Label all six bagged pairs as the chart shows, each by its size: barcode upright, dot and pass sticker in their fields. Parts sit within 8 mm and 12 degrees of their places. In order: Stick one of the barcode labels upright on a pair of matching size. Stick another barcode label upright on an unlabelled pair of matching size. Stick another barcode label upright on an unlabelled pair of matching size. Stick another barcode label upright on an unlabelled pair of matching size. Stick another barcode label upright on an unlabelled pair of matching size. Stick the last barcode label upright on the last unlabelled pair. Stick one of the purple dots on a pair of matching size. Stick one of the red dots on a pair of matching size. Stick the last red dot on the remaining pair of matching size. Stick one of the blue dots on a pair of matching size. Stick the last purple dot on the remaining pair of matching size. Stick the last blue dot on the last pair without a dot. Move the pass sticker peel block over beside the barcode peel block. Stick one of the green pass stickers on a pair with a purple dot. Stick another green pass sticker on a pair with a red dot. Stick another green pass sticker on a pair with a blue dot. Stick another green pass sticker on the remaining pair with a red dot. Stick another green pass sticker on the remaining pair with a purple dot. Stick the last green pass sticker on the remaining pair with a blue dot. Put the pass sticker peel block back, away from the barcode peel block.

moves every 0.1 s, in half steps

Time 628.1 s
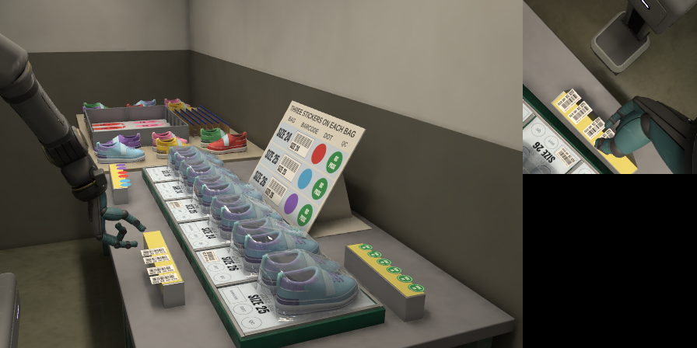C517 R439601485582549530454587482011t513523605i513557606m505537562e400503421

hold
R500522500
R500544502
R503552504
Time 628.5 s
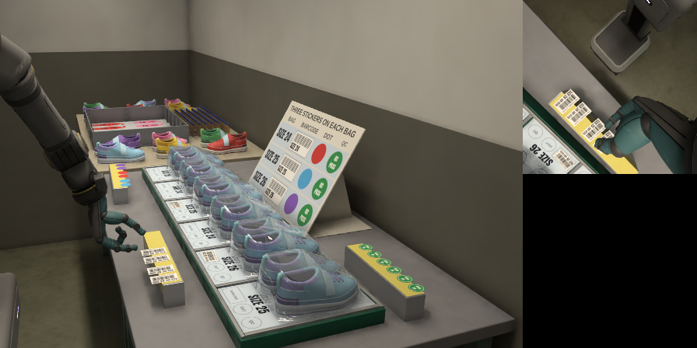C517 R439604485582549530454587482011t513523605i513557606m505537562e402504423

R505546503
R511540502
R515538504
R517526503
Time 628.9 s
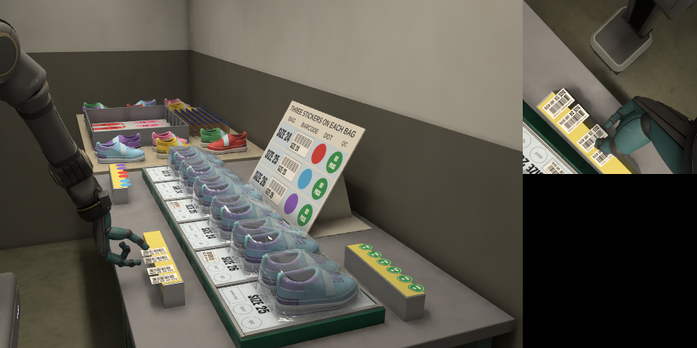C517 R440612486582549530454587482011t513523605i513557606m505537562e405508428

R517514505502500502500
R517504505
R519500505
R514498502500500500500
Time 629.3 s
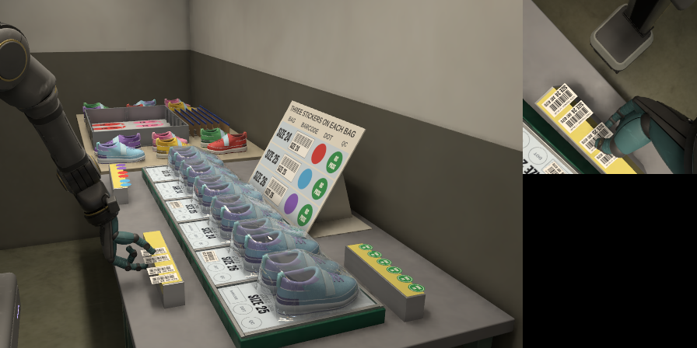C517 R443614487581550530453587483011t513523605i513557606m505537562e407509429

hold
hold
hold
Rt500506500i500493500
R498498498
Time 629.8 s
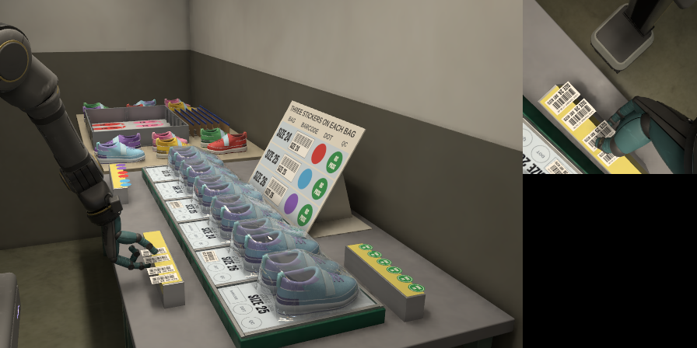C517 R444614487581550530453587483007t513525605i513553606m505537562e407510429

Rt500506500i501492500
R495498497t500505500i501492500
R497498496t500505500i501493499
R497496496t500505500i501494499
